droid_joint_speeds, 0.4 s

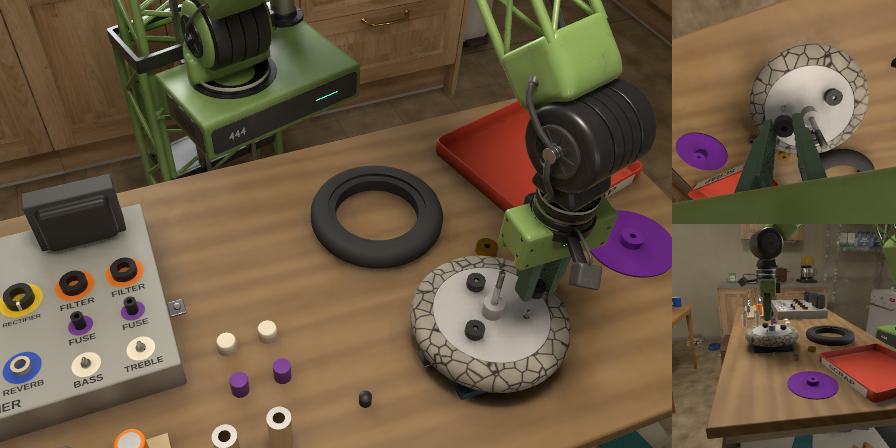R joints 1 33 101 0 46 -166, 835 -16 112, 0 0 -100, -27 -96 0, 22. Torso joints 567. Base. Camera 1106 -507 769, -55 40 -73, 58 81 0

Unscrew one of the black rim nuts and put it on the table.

[0.08, -0.08, -0.10, 0.00, 0.18, 1.10, 1.00, 0.000, 0.000, 0.000, 0.000]
